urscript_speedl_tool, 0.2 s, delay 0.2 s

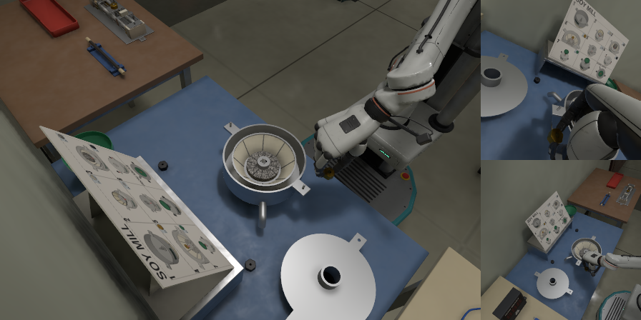R 268 721 463, 1 100 0, -95 1 -31, 10, tips 22 45 176, 22 89 177, 10 63 89, -15 61 80, -31 59 72. Base. Camera 888, 3 83 56, 100 -4 0

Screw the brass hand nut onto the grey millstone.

speedl(in_tool([-0.152, 0.186, -0.032, 0.00, 0.00, 0.00]), a=5)
rq_move(255)
set_thumb([0.000, 0.000, 0.000])
set_index([0.000, 0.000, 0.000])
set_middle([0.000, 0.000, 0.000])
set_ring([0.000, 0.000, 0.000])
set_little([0.000, 0.000, 0.000])
set_base([0.000, 0.000, 0.00])
